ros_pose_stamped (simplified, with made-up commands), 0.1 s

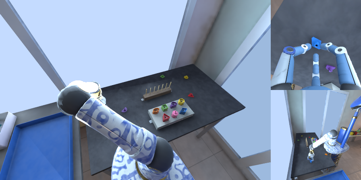R 526 130 54, 0 0 -100, 25 -97 0, 30, tips 0 -23 146, 20 12 147, -20 11 146. Base. Camera 10 116 801, 59 -30 -75, -45 -89 0
pose: {position: {x: 0.5265, y: 0.1297, z: 0.0543}, orientation: {x: 0.992, y: 0.126, z: -0.002, w: 0.000}}
gripper: {position: 0.0300}
thumb: {thumb_x: 0.0000, thumb_y: -0.0234, thumb_z: 0.1461}
index: {index_x: 0.0198, index_y: 0.0116, index_z: 0.1465}
middle: {middle_x: -0.0196, middle_y: 0.0113, middle_z: 0.1460}
base: {forward: 0.0000, left: 0.0000, turn_left: 0.000}

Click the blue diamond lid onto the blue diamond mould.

pose: {position: {x: 0.5268, y: 0.1289, z: 0.0502}, orientation: {x: 0.992, y: 0.128, z: -0.002, w: 0.000}}
gripper: {position: 0.0305}
thumb: {thumb_x: 0.0000, thumb_y: -0.0229, thumb_z: 0.1462}
index: {index_x: 0.0201, index_y: 0.0118, index_z: 0.1466}
middle: {middle_x: -0.0199, middle_y: 0.0114, middle_z: 0.1462}
